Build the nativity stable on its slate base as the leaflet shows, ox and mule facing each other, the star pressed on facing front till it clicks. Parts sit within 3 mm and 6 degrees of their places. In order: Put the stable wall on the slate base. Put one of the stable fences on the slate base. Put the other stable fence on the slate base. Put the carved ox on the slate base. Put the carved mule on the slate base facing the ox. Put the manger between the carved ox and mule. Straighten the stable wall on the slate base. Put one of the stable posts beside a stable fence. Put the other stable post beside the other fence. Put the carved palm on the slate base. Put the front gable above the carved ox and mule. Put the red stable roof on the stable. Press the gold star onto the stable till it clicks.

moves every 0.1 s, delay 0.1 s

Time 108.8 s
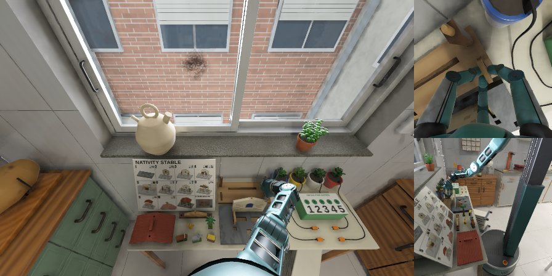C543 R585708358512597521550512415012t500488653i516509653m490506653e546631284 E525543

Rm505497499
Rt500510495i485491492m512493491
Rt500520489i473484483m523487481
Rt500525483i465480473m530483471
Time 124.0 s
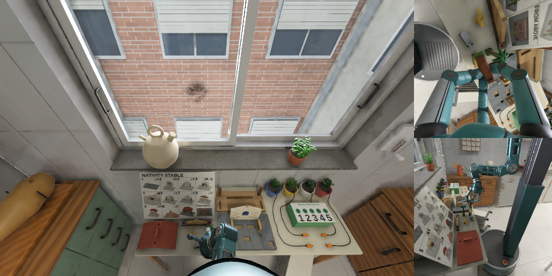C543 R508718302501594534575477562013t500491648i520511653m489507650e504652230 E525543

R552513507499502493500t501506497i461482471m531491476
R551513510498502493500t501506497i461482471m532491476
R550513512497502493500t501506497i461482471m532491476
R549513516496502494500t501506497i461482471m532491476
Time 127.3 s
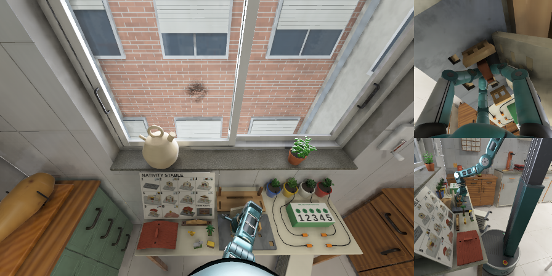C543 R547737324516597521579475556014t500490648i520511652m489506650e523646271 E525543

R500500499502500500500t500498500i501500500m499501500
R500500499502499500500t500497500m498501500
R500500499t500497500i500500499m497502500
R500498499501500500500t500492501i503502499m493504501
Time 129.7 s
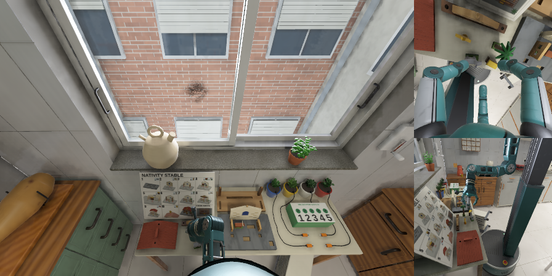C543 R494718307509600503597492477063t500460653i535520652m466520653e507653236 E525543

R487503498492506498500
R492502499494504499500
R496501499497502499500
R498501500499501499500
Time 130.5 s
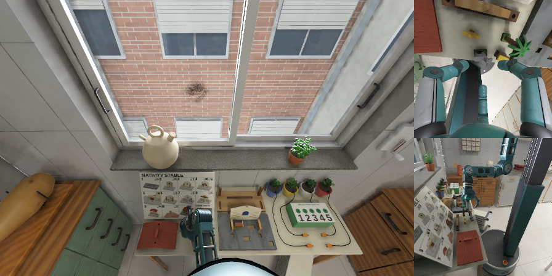C543 R488720306513598489593484468063t500460653i535520652m466520653e507653242 E525543

R499518500
R499523501500501501500t500506500i496498500
R499523501t500505500i496498500m505497500
R500522500t500505500i496498500m505497500
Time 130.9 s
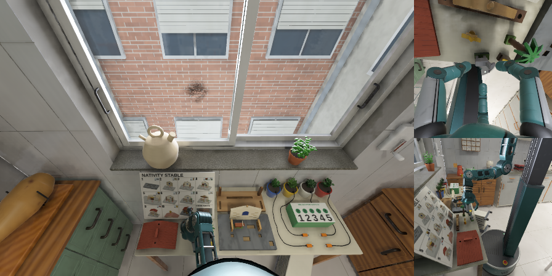C543 R487727306513599488593484467052t500466653i531518652m471517653e507653243 E525543

R501521499t500505500i496498500
R501520499t500505500i496498500m505497500
R501519499t500505500i496498500m505497500
R501514499t500505500i496498500m505497500
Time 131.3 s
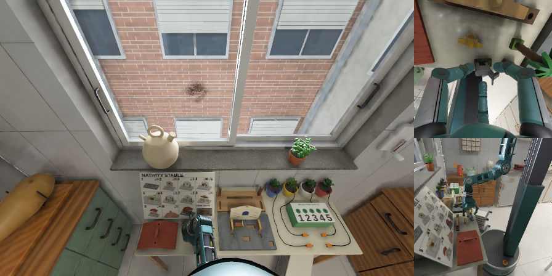C543 R487736306512599488593484467041t500472653i527515652m476514653e506653246 E525543

R501509500t500505500i496498500m505497500
Rt500505500i496498500m505497500
R500501500t500505500i496498500m505497500
Rt500505500i496498500m505497500
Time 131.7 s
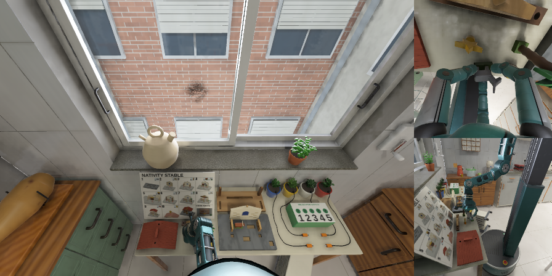C543 R488739306512599488593484467029t500479653i522513652m482511653e506653247 E525543

Rt500505500i496498500m505497500
Rt500505498i495497498m507496497
Rt500514492i482490490m520489487
Rt500523486i471483480m531482476
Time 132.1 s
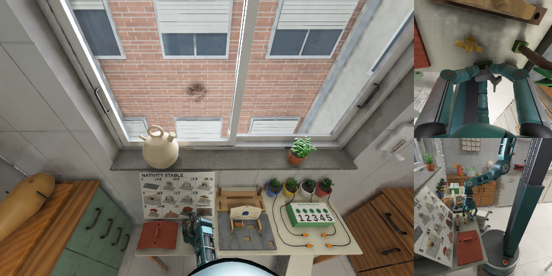C543 R488739306512599489593484467023t500483652i520511652m484509654e506653247 E525543

Rt500524485i469482477m534480472
Rt500518489i471484480m536480471
Rt500515491i474486482m535480473
Rt500514492i474487482
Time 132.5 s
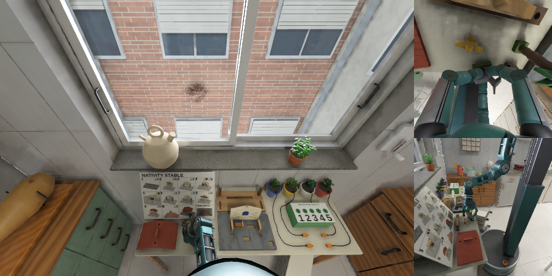C543 R488739306512599488593484467014t500491648i514508650m482510653e506653247 E525543

Ri474487482
Ri473488481
Ri473488481m536480472
Rt499513492i473488481m536480472
R500499500t499513492i473489481m536480472
R500493500t499513492i472489481m536480471
R500487500t499513492i472490481m537480471
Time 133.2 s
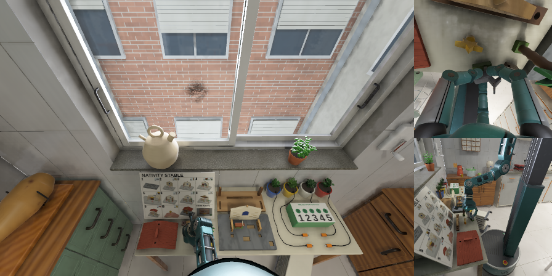C543 R488739306512599488593484467014t500491648i514508650m482510653e506653247 E525543

R500487500t499513493i472490481m537481471
R500490500t499512493i472491481m537481471
R500494500t499512493i471491481m537481471
R500498500t499512493i471491481m537481470
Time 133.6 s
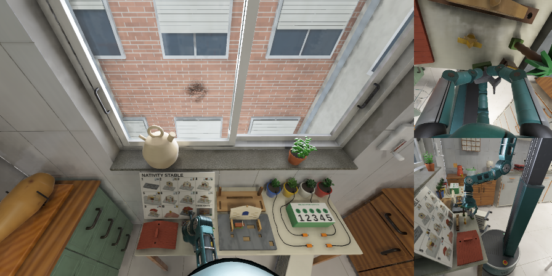C543 R488734306512599489593485467014t500491648i514508650m482510653e506653245 E525543

Rt499512493i471492481m537481470
Rt499511494i471492481m537481470
R501499500500499500500t499511494i471492481m537481470
R504494498504493502500t499511494i471492481m537481470
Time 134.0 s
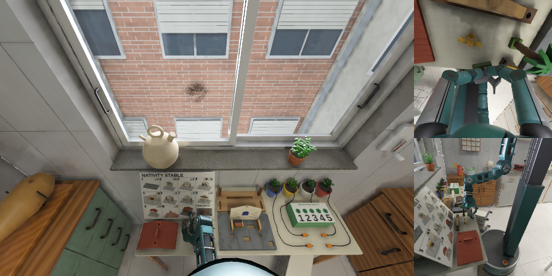C543 R488734306512599488593484467014t500491648i514508650m483510653e506653245 E525543

R508489496508486504500t499511494i471493481m538481470
R513485493512480504500t499510495i471493482m538481470
R516483492514476504500t498510495i471493482m538481470
R520485492513474502500t498510495i471493482m538481470
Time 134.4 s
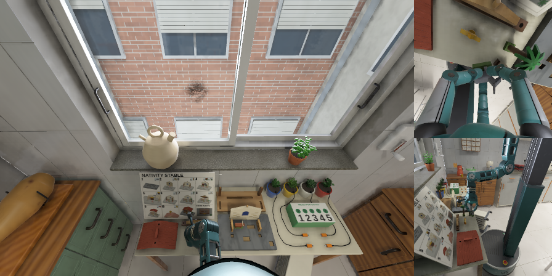C543 R492729304508600504599492488014t500490649i514508650m483510653e507653238 E525543

R523488493512473500500t498510495i471494482m538481469
R526492494510472497500t498510495i471494482m538481469
R529496495509472494500t498509495i471494482m538481469
R531500498506472492500t498509495i471495482m538481469
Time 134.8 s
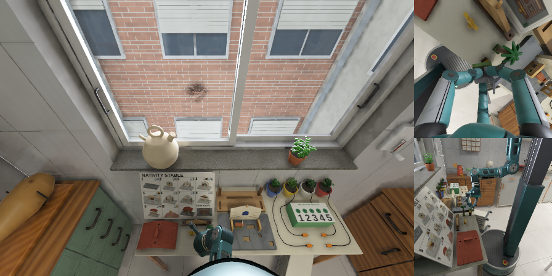C543 R502724302503597523596491526014t500490649i515508650m483510653e505652230 E525543

R532501500504472490500t498509496i471495482m538481469
R532502503502472488500t498508496i471495482m538481469
R533504505501473487500t498508496i470495482m538481468
R533505506500473486500t498508496i470496482m538481468
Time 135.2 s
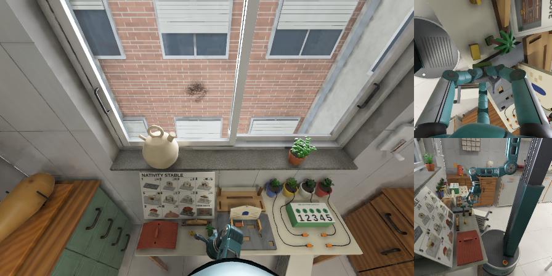C543 R515725302505595531575476561014t500490649i515508650m483510653e504653233 E525543

R533504506499473486500t498508496i470496482m538481468
R533504507497473486500t498508496i470496482m538481468
R532503507496473486500t498507496i470497482m539481468
R532502508496473487500t498507497i470497483m539481468
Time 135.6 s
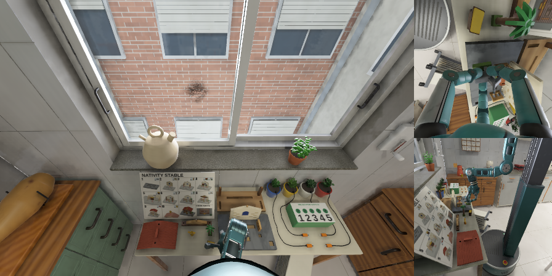C543 R529726305510594533540466585014t500490649i515508650m483510652e506653240 E525543

R532502508495473488500t498507497i470497483m539481468
R532502508495473488500t498507497i470497483m539481468
R532501509495472489500t498507496i470497482m539481467
R531501510494472491500t498507496i470497482m539481467
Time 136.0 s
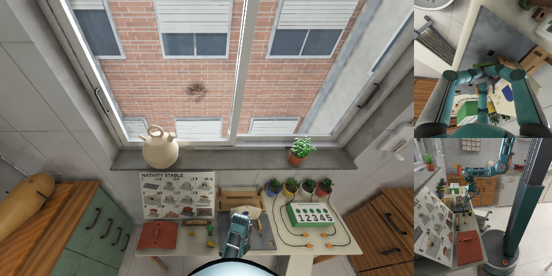C543 R542727308513594531498469595015t500490649i515508650m483510652e509653246 E525543

R530501511494472492500t498507497i471497483m539481467
R529502513494471494500t498507497i471497483m539481467
R528503516494471497500t498507497i471497483m539481467
R525505519494472499500t498507497i471497483m539481467
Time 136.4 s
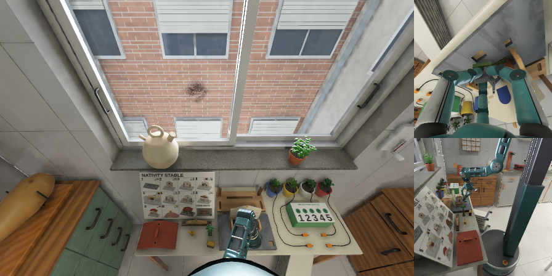C543 R555728313509596528456479587015t500490649i515508650m483510652e513652254 E525543

R521506521495473501500t498507497i471497483m539481467
R515507520497477502500t498507497i471497483m539481467
R510506518498482502500t498507497i471497483m539481467
R506505513499488502500t498507496i471497483m539481466
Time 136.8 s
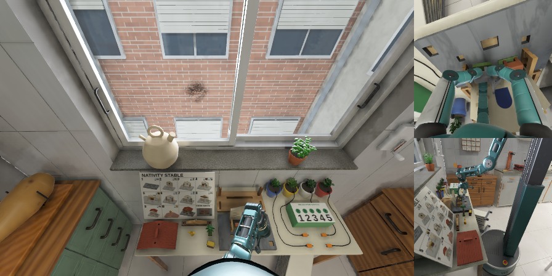C543 R563731321497597522428482567015t500490650i515508650m483510652e520649265 E525543

R504503508499492501500t498507496i471497483m539481466
R502502504500495501500t498507496i471497483m539481466
R501501503t498507497i471497483m539481466
Rt498506497i471497483m539481466
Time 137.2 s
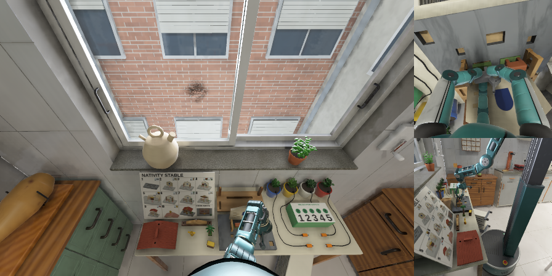C543 R564732324492598521421481559015t500490649i515508650m483510652e524646270 E525543

Rt498506497i471497483m540481466
Rt498507497i471497483m540481466
Rt498507497i471497483m540481466
Rt498507497i471497483m540481466
R500501500499499499500t498507497i471497483m540481466
R499503501498498499500t498507497i471497483m540481466
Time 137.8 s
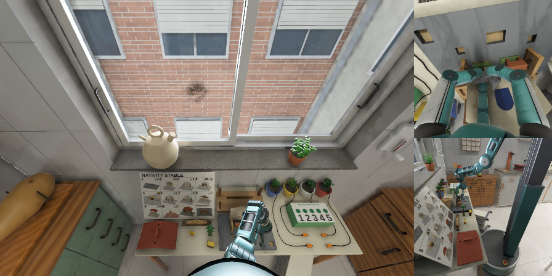C543 R564733324492597521421481559015t500489649i515508650m483510652e524646271 E525543

R499504501t498507497i471497483m540481466
R500505500t498507497i471497483m540481466
R500506500t498507496i471497483m540481466
R500507500t498507496i471497483m540481466
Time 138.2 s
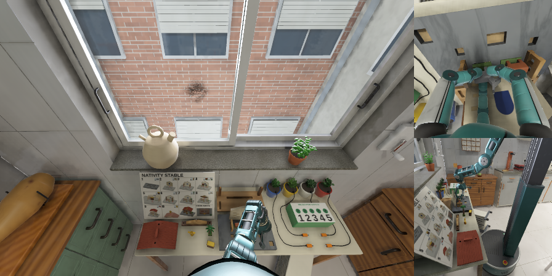C543 R564734324493598519420483557015t500489649i515508650m483510652e525645272 E525543

R500506500t498507496i471497483m540481466
R500505500t498506497i471497483m540481466
R500503500t498506497i471497483m540481466
Rt498506497i471497483m540481466
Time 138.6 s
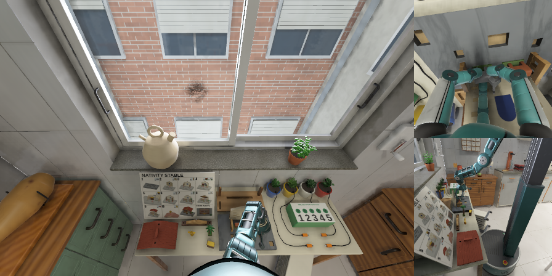C543 R564737325493598519420483557015t500489649i515508650m483510652e526644274 E525543

Rt498507497i471497483m540481466
Rt498507497i471497483m540481466
Rt498505498i479494488m532485477
R499501500501501500500t499502499i492499497m512494494
R499501500502502500500t500499500i501500500m500500501
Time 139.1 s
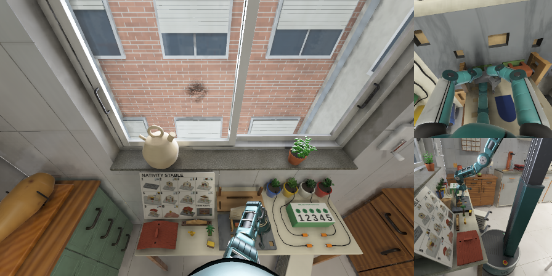C543 R564737325493598519420483558015t500489649i515508650m483510652e526644274 E525543

R499501500502502500500t500498500i501501500m499500500
R499500500502502500500t500497500i502501500m500500499
R499500500502503500500t500497500i503502500m500500498
R498499500502502499500t500491501i507504501m497502499
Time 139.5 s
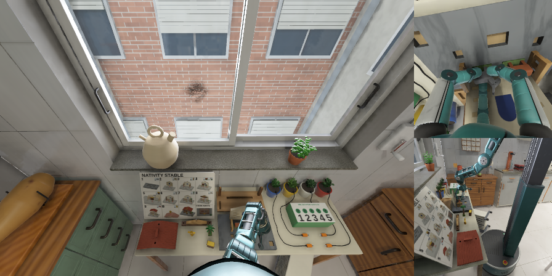C543 R564737325493597522422481559019t500488649i515509650m480512653e525645273 E525543

R493492498503497497500t500484502i514508502m491505499
R486486495504491493500t500479503i519511502m486508500
R481482492504488491500t500479502i518511501m485509500
R478481491504488490500t500485501i511506501m490506500
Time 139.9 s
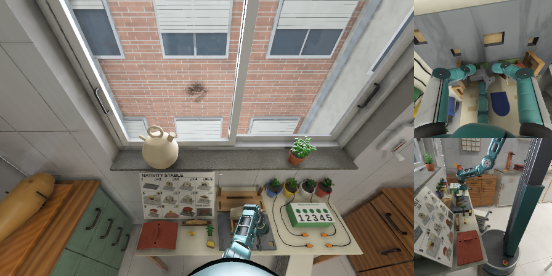C543 R561734324497597526418483555044t500472651i527516652m473516652e519649265 E525543

R476482489503487489500i504502500m495503500
R474484488502485488500
R472486488501484489500
R470488487501484490500
